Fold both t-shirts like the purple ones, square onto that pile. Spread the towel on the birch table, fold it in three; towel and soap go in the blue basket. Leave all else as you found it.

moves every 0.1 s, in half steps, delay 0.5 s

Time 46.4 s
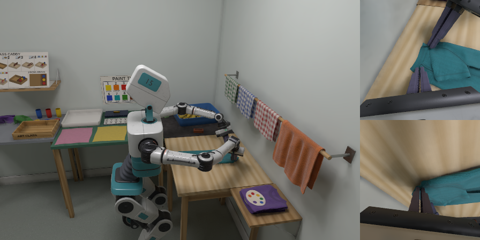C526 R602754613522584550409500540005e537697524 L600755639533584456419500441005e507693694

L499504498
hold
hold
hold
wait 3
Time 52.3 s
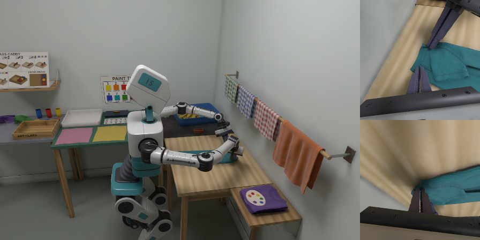C526 R600753614521584550408500539004e537697523 L598753639531584456418500442005e507693694

R476464499499490498500 L476464497502510499500e488474513
R473464496499488498500 L473462496504510499500
R469464495497488500500 L471462496504512499500
R466462497496488498500 L465464496503512500500
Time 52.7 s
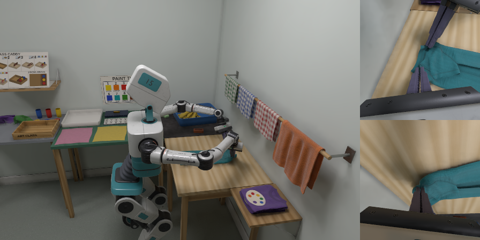C526 R597746613519584550406502533002e537693522 L595746638529585455415502448005e506690695

R463464497496488498500 L462464496503512500500
R461466494496488498500 L459466495503512500500
R458468494497488500500 L458466494503512497500
R454468495497488500500 L452468493504512499500
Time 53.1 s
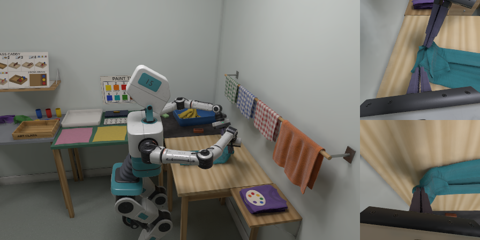C526 R592737613516585550403504525002e536690520 L590738637527585455411504455005e504684698

R449470496496486498500 L449470493504514499500
R448474494496486498500 L448476494503514500500e477482519
R446478496496486498500 L445478494503514500500
R444480493496486498500 L443480491504514499500
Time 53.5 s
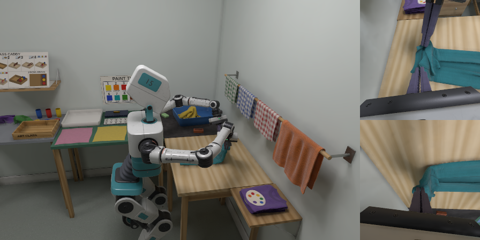C526 R583730612513586549401506516002e535686517 L581730636523586455407506463005e500681702

R441482492496486498500 L441482492504514499500
R439488494496486498500e491484484 L439488494504514499500
R441494492496488498500 L441492492504512499500
R441498492495488497500 L441496492504512499500
